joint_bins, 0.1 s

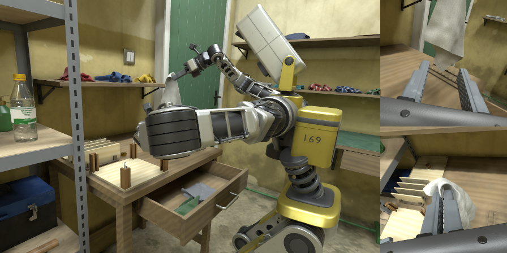R joints 105 20 -67 98 -121 84 55, 528 12 1182, 80 30 -53, 36 -93 0, 4. L joints 111 83 -129 120 31 27 -132, 442 187 1002, 52 -85 1, -85 -52 -1, 40. Torso joints 328. Base. Camera -130 791 1182, 57 -79 -22, -80 -59 6

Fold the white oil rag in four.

126 131 130 129 131 124 122 16 131 126 127 126 121 130 137 93 128 128 128 128
